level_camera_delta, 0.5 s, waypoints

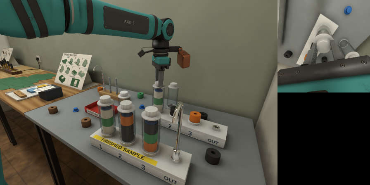R 94 196 617, 0 100 0, -16 0 99, 36. Camera 396, 0 37 93, 100 1 0

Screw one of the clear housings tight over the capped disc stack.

R500499499501552500490
